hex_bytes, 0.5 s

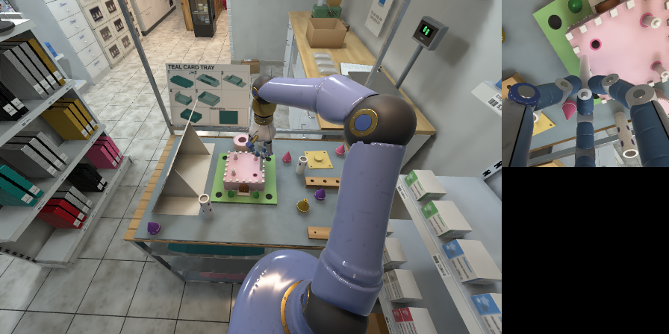R 40 540 519, 0 100 -1, -52 1 85, 8, tips 0 -13 146, 10 6 146, -9 5 146. Base. Camera 758, 0 77 64, 100 0 0

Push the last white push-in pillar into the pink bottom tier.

8C68848E880080E75CFFF800800800800800800800800800800800800
